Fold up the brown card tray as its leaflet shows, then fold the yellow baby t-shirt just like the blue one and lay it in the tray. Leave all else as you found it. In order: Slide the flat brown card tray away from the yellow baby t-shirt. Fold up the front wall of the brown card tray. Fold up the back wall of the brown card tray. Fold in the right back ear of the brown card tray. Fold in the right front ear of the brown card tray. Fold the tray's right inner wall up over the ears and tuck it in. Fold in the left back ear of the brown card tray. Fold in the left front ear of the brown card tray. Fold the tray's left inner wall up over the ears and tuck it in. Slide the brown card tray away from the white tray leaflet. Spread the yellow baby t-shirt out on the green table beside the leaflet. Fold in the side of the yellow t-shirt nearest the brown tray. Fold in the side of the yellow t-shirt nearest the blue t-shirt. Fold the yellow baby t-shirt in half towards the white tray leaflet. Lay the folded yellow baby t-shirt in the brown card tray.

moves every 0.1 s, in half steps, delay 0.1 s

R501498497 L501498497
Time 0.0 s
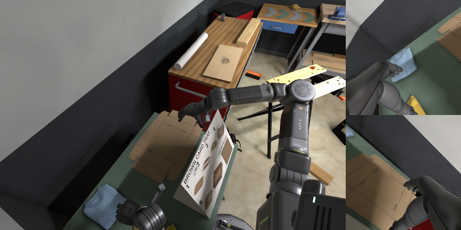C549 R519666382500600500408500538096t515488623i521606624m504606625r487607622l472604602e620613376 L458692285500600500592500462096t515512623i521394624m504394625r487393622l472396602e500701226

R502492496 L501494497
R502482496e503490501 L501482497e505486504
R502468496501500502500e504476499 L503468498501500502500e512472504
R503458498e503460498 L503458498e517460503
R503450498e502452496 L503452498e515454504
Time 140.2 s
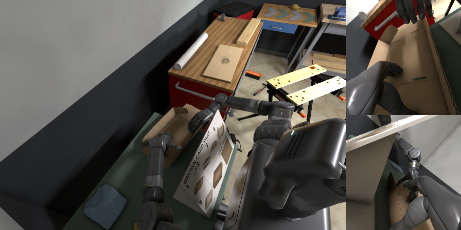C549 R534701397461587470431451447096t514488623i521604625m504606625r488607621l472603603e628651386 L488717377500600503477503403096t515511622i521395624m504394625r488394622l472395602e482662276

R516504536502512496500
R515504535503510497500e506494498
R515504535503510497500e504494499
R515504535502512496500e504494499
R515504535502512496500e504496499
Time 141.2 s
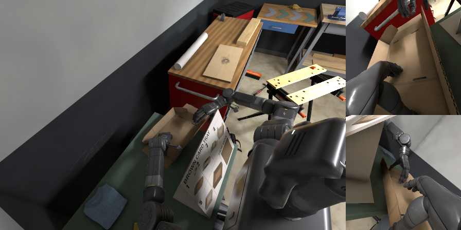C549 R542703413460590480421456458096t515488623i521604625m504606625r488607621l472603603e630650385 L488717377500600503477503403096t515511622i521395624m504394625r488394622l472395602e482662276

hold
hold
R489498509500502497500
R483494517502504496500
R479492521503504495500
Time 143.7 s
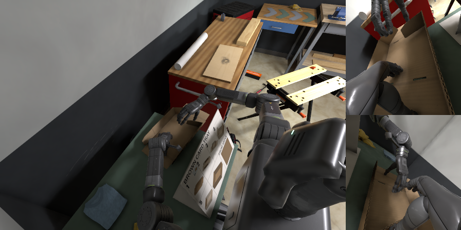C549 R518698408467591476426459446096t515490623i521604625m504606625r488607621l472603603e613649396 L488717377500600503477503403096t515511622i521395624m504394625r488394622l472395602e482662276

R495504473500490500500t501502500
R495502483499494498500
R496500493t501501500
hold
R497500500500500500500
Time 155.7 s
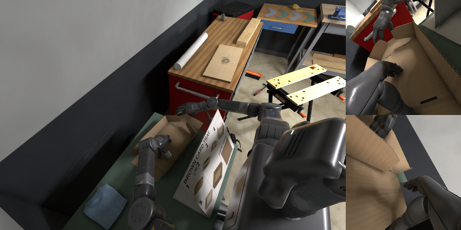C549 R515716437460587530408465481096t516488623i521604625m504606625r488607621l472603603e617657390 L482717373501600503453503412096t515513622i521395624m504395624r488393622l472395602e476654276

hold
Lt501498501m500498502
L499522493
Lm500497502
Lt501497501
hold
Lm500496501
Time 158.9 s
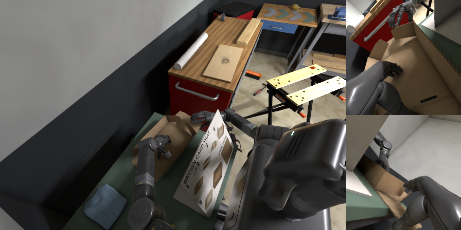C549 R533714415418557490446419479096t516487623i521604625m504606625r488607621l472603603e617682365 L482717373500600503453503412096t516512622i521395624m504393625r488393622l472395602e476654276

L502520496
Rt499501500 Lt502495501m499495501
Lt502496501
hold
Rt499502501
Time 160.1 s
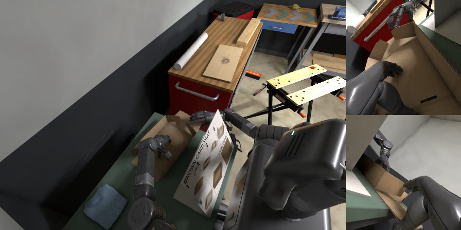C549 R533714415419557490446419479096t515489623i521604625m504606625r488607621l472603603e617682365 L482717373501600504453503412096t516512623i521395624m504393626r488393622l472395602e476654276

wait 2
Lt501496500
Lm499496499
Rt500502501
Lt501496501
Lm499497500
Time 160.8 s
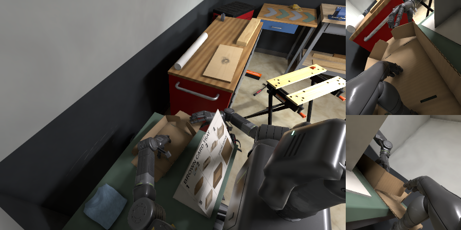C549 R533714415419557490446419479096t515487623i521604625m504606625r488607621l472603603e617682365 L482717372500600503453503412096t515512622i521395624m504392624r488393622l472395602e476654276

Lm499498501
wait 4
Lm498498501
hold
Rt501500500
hold
Lt501495501m499498501
R500490500498498501500 Lm499498502
R503476500497498503500t499500500
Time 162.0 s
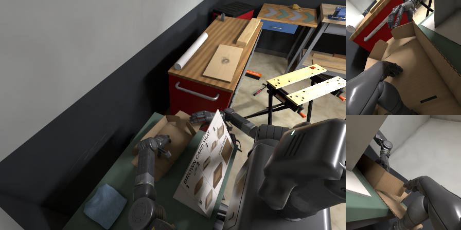C549 R533713415418557489446418479096t516488623i521604625m504606625r488607621l472603603e617682365 L482717372500600503453503412096t515512622i521395624m504393625r488393622l472395602e476654276

R504468502498498504500
R503468500498498504500t499500500 Lt500496501
R500468500498496501500
R494470500500494500500t499501500
R490472498502492499500 Lm499498500
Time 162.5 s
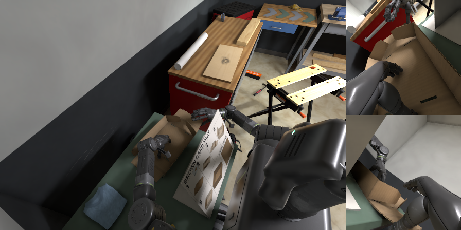C549 R534705415418555486449417478096t516486623i521604625m504606625r488607621l472603603e619680366 L482717373501600504453504412096t515512622i521395624m504394626r488393622l472395602e476654276

R489470499502492499500
R490470498500492497500t498502501
R490470498500492497500t498503501e504484520
R485472498500490497500e501482523 L500522494
R479474497499490496500t497504501
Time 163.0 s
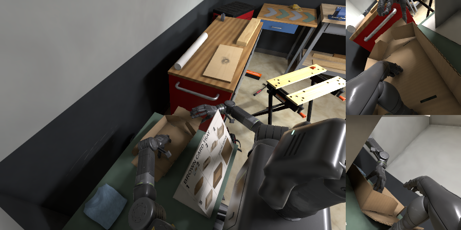C549 R532698414420556480449418474096t516486622i521604625m504606625r488607621l472603603e620677370 L482717373500600503453503412096t515511622i521395624m503393625r488393622l472395602e476654276

R478474496499490496500t497505501 Lm501499500
R476474494500488494500
R475474496500488494500t497506501 Lm503499500
R475474496499488496500 Lm503500501
R471476494499488496500 Lm504501501
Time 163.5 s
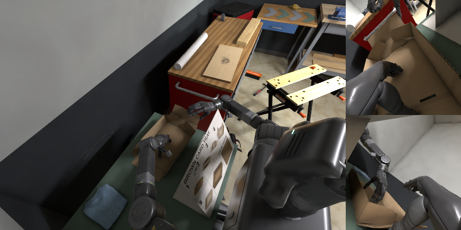C549 R527691413425560472448420470096t515489623i521604625m504606625r488607621l472603603e618673376 L482717373500600502453502412096t516511623i521395624m502391624r488393622l472395602e477654277

R466480492500488494500t498504501
R466482492502490493500 Lm503502501
R465482491501490492500t500503500 Lm502503502
R465480491499490493500 Lt499497500m502504502
R466482492500490494500e478484527
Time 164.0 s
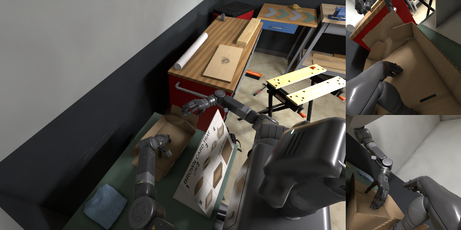C549 R519686410432564464447423464096t514490623i521604625m504606625r488607621l472603603e613670382 L482717373500600503453502412096t516511623i521395624m504391625r488393622l472395602e476654276

R476488494502494496500t501502500 Lm502505502
Rt501502501 Lm502506502
hold
Lt498497500m502507502
Lm502508502
Rt501502500
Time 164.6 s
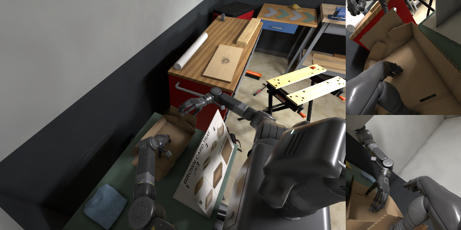C549 R517685410434566463446425462096t515490623i521604625m504606625r488607621l472603603e611668385 L482717373500600503453503412096t516511622i521395624m504391625r488393622l472395602e476654276

Lt498497501m502509502
hold
Rt501502501 Lt497497501m502509502
Rt501502501 Lm502509502
R496498498 Lt497496501m502509503
R493500498 Lm502510503
Rt501502500
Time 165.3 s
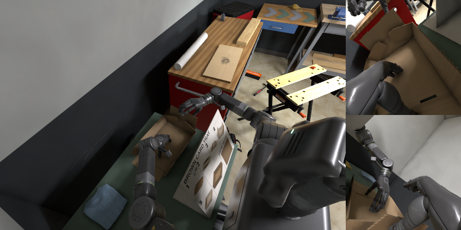C549 R516685410434566463446425462096t515490623i521604625m504606625r488607621l472603603e611668385 L483717373500600503454503411096t516512622i521395624m504392625r488393622l472395602e476654276

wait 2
Rt500502501 Lt497495501m502511502
Rt500502501
hold
Lt497496500
Rt500502500 Lm502512501
hold
L498524491t497495501
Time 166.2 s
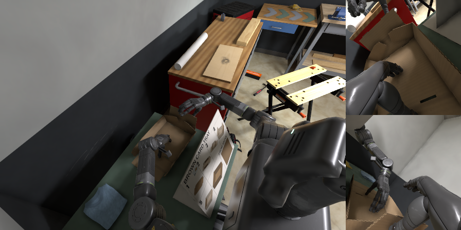C549 R516685410434566463446425462096t516491623i521604625m504606625r488607621l472603603e611668385 L483717373500600503454503411096t515512622i521395624m504393625r488393622l472395602e476654276

Lm502511502
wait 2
Lm501507502
Lm501506502
Lm501505502
Lm501504503
hold
Lm500503503
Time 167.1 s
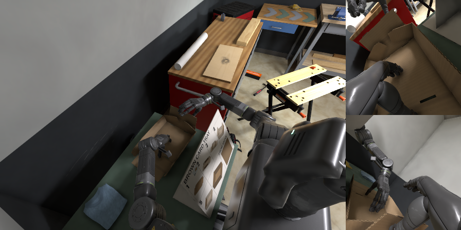C549 R516685409434566463446425462096t515490623i521604625m504606625r488607621l472603603e611668385 L483717373500600504453503412096t515511622i521395624m505397625r488393622l472395602e476654276

L498524491m500502502
hold
Lm500501501
hold
Rt501502501 Lm500500501
Lt498496501m500499501
hold
Lm500498501
Rt501502500
R489496499499498498500 Lm499497500
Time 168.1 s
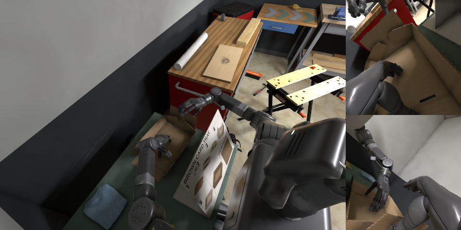C549 R516685410434566463446425462096t515490623i521604625m504606625r488607621l472603603e611668385 L483717373501600504453504412096t515511622i521395624m504396626r488393622l472395602e476654276

R479492497497496497500 Lt499497500
R472488498496494495500 L498522494m499496500
R469486498498494494500
R469486498498494494500 L498522494t499497501m500496501
R472488498499494496500t499502501 Lt499497501
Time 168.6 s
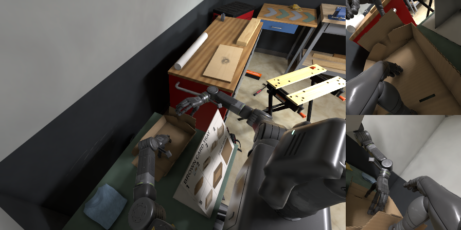C549 R511683409438567459445426461096t517490623i521604625m504606625r488607621l472603603e605667389 L483717373500600503453503412096t515510622i521395624m504395625r488393622l472395602e476654276

R473490494499496496500 Lm499495500
R474492488499496496500 Lm499495500
R475494484499496496500 Lt500497501m499494500
R475496484499498496500t499503500
R475496484499498496500 Lm499494500
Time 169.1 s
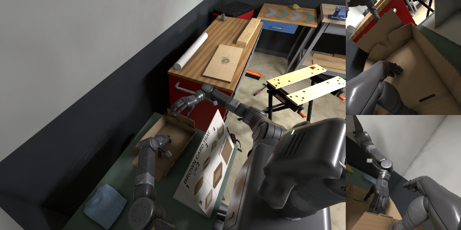C549 R505681406443569456444428460096t516490623i521604625m504606625r488607621l472603603e601666391 L483717373500600503453503412096t515510623i521395624m504395625r488393622l472395602e476654276

R477496486499498496500 Lm499493500
R477496486499498496500t499503501e490496506 Lt500498500
R478500484499496496500e488496505
R480502483e487500503 Lm499493500
R478504482499496498500 Lm499493500
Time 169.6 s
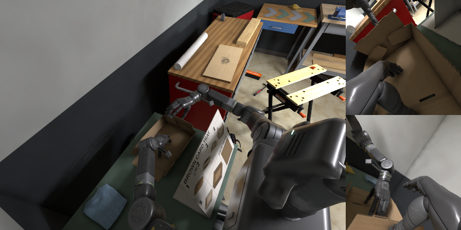C549 R500680402447571454442430459096t515489623i521604625m504606625r488607621l472603603e598666392 L483717373500600503453503412096t515509623i521395624m504394625r488393622l472395602e476654276

R482504486t499503501
R490502495499498498500
Lt501498500
hold
Rt499503500
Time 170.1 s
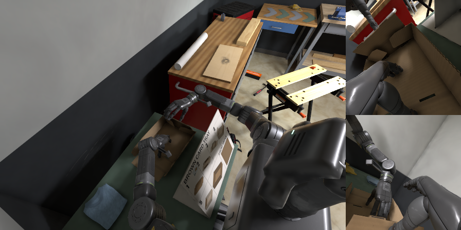C549 R498681400449572452442431458096t515490623i521604625m504606625r488607621l472603603e596666392 L482717373500600503453503412096t515510622i521395624m504391625r488393622l472395602e476654276

Lm499497500
L499522496m499498500
hold
Lm499499500
Rt500503501
Lt501498501m499500500
hold
Rt500503501 Lm499501501
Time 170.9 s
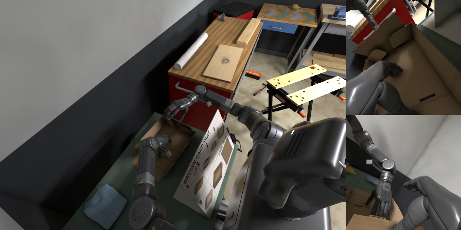C549 R498681400449572452442431458096t515490623i521604625m504606625r488607621l472603603e596666392 L483717373500600502453502412096t515511622i521395624m504392624r488393622l472395602e477654277

hold
Rt500502500
Lm500501501
hold
Rt500503501 Lm500501502
hold
Lm499502502
hold
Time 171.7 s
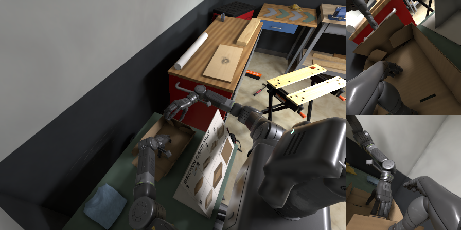C549 R498681400449572452442431458096t515490623i521604625m504606625r488607621l472603603e596666392 L483717373500600503453503412096t516510622i521395624m504392625r488393622l472395602e477654276

Rt500502501
Rt500502500 Lm499503501
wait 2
Rt500503501
hold
Lm500504501
hold
Rt500502500
Lm500504502
hold
R495500497500502500500
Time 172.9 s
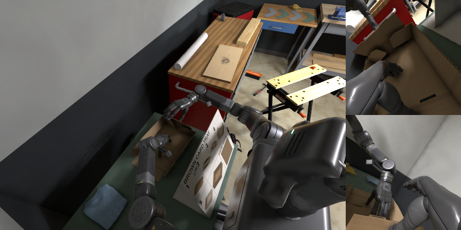C549 R498681400449572452442431458096t515491623i521604625m504606625r488607621l472603603e596666392 L483717373500600503453503412096t516511622i521395624m504393625r488393622l472395602e477654277

R490502495 Lm499505502
R486506493500502497500 Lt500497500
R484506490499502496500
R484506490499502496500
R484510490 Lm500506502
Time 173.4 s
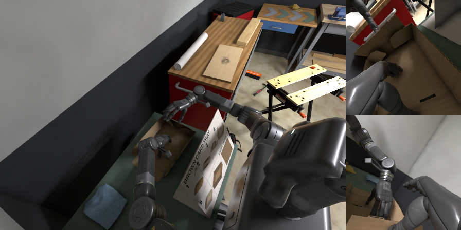C549 R496682399450573453439432459096t516490622i521604625m504606625r488607621l472603603e596666392 L483717373500600503453503412096t515511622i521395624m504392625r488393622l472395602e477654276

R485512489499502499500t498503501
R487512488499502496500
R488514489
R488516492499500498500 Lm500507502
R488518492497502497500
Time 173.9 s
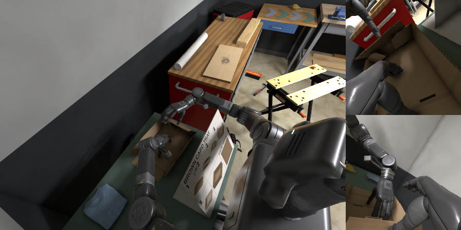C549 R493685396452575453436434460096t516490623i521604625m504606625r488607621l472603603e594667391 L483717373500600503453503412096t515511622i521395624m504392625r488393622l472395602e477654276

R489516491499502496500t498502500
R489514491t497502500
Rt498502500 Lm500508502
hold
R496504498t498503501
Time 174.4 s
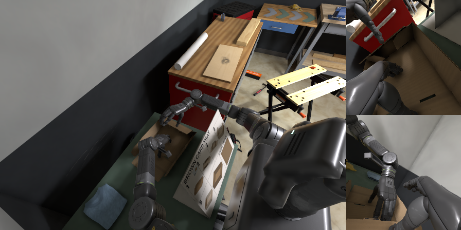C549 R492687395454576454434436461096t515491623i521604625m504606625r488607621l472603603e594668391 L483717373500600503453503412096t515511622i521395624m504393625r488393622l472395602e477654276

hold
hold
Rt499502500 Lm500509502
Rt499501500
hold
hold
Rt500501500
Lm500510502
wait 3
Rt500501501
hold
Lm500510502
Rt501500500
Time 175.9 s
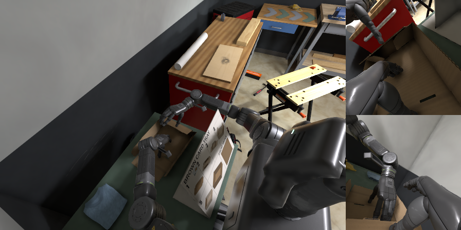C549 R492687395454576454434436461096t515492624i521604625m504606625r488607621l472603603e594668391 L483717373500600503453503412096t515511622i521395624m504393625r488393622l472395602e477654276

Lm500511502
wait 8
Lm500512503
hold
Rt501500500
hold
hold
hold
Lm500512502
hold
hold
hold
hold
Lm500512501
Rt502500500
hold
Lt500496501
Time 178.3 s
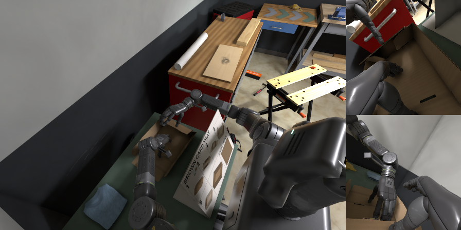C549 R492687395453576454435436460096t516492623i521604625m504606625r488607621l472603603e594668391 L483717373501600503453503412096t515512622i521395624m504394625r488393622l472395602e477654277

hold
hold
Lm500511502
L496522490
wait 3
Lm501511503
hold
Rt501500500
hold
hold
R500498500502498496500
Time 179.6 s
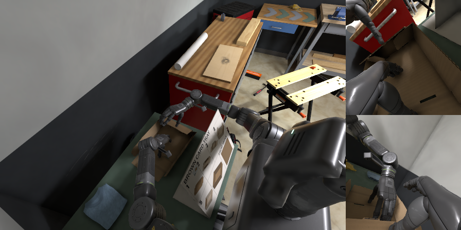C549 R492687395453576454435436460096t516492623i521604625m504606625r488607621l472603603e594668391 L483717373501600503453503412096t515512622i521395624m504394626r488393622l472395602e477654276

R501494504508496493500
R502496506513494491500
R504502505513494491500
R501502502508496493500
hold
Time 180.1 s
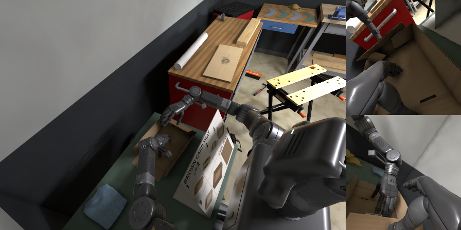C549 R493687396461583459432444452096t516493623i521604625m504606625r488607621l472603603e593664394 L483717373501600503453503412096t515511622i521395624m504394626r488393622l472395602e477654276

Lm500511502
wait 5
Lm501511501
hold
hold
Rt499500500
hold
hold
Lm500511502
hold
R497502500
hold
Lm501511503
hold
hold
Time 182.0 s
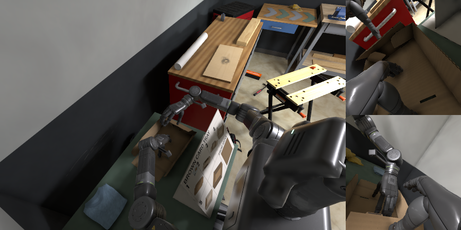C549 R493687396461583459432445452096t516493623i521604625m504606625r488607621l472603603e593664394 L483717373500600503453503412096t515511622i521395624m504394625r488393622l472395602e477654276

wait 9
Lm500511502
hold
hold
hold
hold
hold
Rt499500499
hold
Rt499500500
R496502498500498500500 Lm501511501
R496506495503498500500
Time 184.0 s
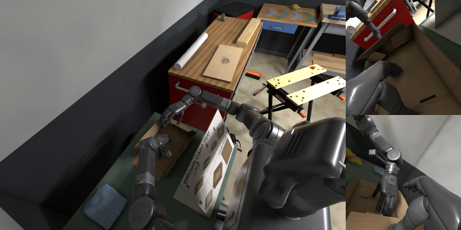C549 R493687396462583459432445452096t516492623i521604625m504606625r488607621l472603603e593664394 L483717373501600503453503412096t515511622i521395624m504394625r488393622l472395602e477654276

R495508494504498499500
R495510494505498496500
R495510494504496496500
R496510493504496499500 Lm501511502
R496510495504496499500
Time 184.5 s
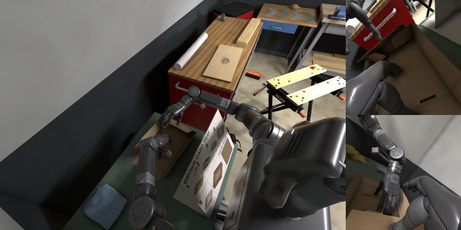C549 R493688395465585462432449448096t516493623i521604625m504606625r488607621l472603603e592663395 L483717373500600503453503412096t515512622i521395624m504394625r488393622l472395602e477654277

R496514495
R496514495503498497500 Lt501497501m501511503
R498516494503498497500
R496516495504498499500 L496524490
R496516495504496499500
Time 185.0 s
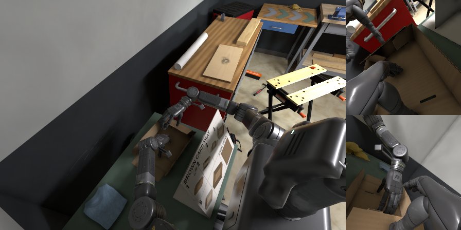C549 R493691395468588464432452444095t516495624i521604625m504606625r488607621l472603603e591663395 L483717373500600504453503412096t515512622i521395624m504394625r488393622l472395602e477654276

R496518495503496497500
R496520495502498499500
R497518497502498499500t498496499 Lt501496501
hold
hold
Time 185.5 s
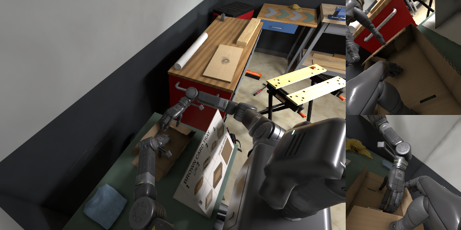C549 R493692394471590467432456442093t517497624i521604625m504606625r488607621l472603603e590663395 L483717373500600503453503412096t515511622i521395624m504394626r488393622l472395602e477654277

Rt497495499
hold
Rt497495499
hold
Lm500510501
hold
Lt502497500
L495524491m501510502
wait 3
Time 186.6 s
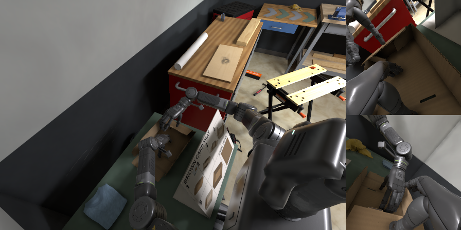C549 R493692394471590467432456442093t517497624i521604625m504606625r488607621l472603603e590663395 L483717373500600503453503412096t516512622i521395624m504394625r488393622l472395602e477654277

Lm501511502
hold
Rt497495499
hold
Lt502497501
Lm500512503
hold
hold
hold
hold
Rt496495499
Lm501511502
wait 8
Lm500510501
hold
hold
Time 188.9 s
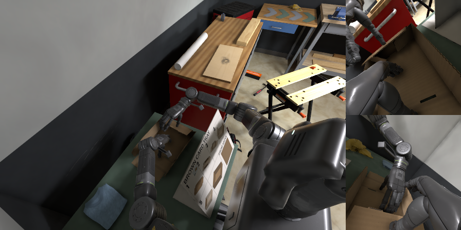C549 R493692394471590467432456442093t516497624i521604625m504606625r488607621l472603603e590663395 L483717373500600503453503412096t515512622i521395624m504394625r488393622l472395602e477654277

hold
hold
hold
Rt497496499
Lt503497500
Lm501510502
hold
Lt503497501m501511503
hold
hold
hold
hold
hold
hold
hold
Lm500510502
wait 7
Lm500510501
hold
hold
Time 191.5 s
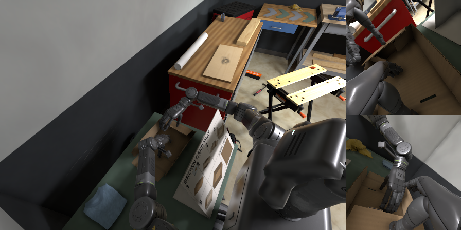C549 R493692394471590467432456442093t516497624i521604625m504606625r488607621l472603603e590663395 L483717373500600503452503412096t516511622i521395624m504394625r488393622l472395602e477654277

hold
hold
hold
hold
Lm500511502
hold
hold
Lm500511503
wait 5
Lm501510502
hold
Rt496496499
hold
hold
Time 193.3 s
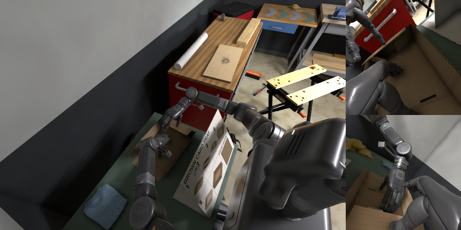C549 R493692394471590467432456442093t516497624i521604625m504606625r488607621l472603603e590663395 L483717373500600504453503412096t516511622i521395624m504394625r488393622l472395602e477654277

hold
hold
hold
hold
Lm500510501
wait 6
Lm500510502
hold
hold
Lm500511503
hold
hold
hold
hold
